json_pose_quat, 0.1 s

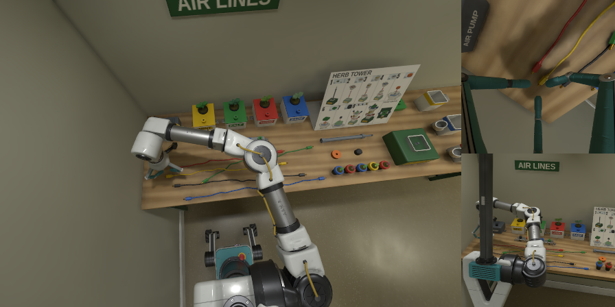R 569 264 57, 4 12 -99, -99 -15 -6, 32, tips 0 -22 167, 20 11 167, -20 11 167. Base. Camera 316 -8 847, 35 -4 -93, -12 -99 0
{"arm": {"position": [0.569, 0.264, 0.057], "rotation": [0.058, -0.758, 0.649, 0.025], "gripper": 0.032, "thumb": [0.000, -0.022, 0.167], "index": [0.020, 0.011, 0.167], "middle": [-0.020, 0.011, 0.167]}, "base": [0.000, 0.000, 0.000]}

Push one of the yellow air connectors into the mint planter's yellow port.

{"arm": {"position": [0.558, 0.267, 0.029], "rotation": [0.056, -0.763, 0.644, 0.025]}}
